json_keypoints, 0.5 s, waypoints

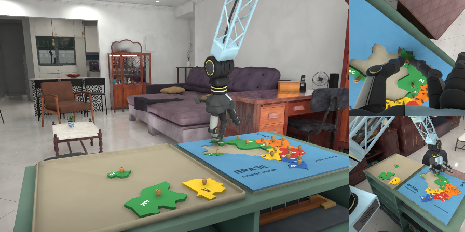R 767 -292 44, 10 -15 -98, 25 -95 17, 9, tips 0 -17 176, 30 124 158, 0 15 178, -30 124 158. Base. Camera 102 550 326, 73 -66 -19, -67 -74 -1
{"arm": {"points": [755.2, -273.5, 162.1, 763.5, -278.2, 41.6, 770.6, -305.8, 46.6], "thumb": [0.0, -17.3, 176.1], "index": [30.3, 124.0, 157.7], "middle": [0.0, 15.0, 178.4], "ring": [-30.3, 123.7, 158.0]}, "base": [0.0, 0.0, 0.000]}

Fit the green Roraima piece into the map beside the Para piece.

{"arm": {"points": [755.8, -274.6, 172.3, 764.7, -282.6, 52.4, 769.7, -301.7, 55.7], "thumb": [0.0, -6.3, 171.1], "index": [30.3, 110.3, 168.4], "middle": [0.0, -2.0, 170.4], "ring": [-30.3, 109.7, 168.7]}, "base": [0.1, 0.0, 0.000]}
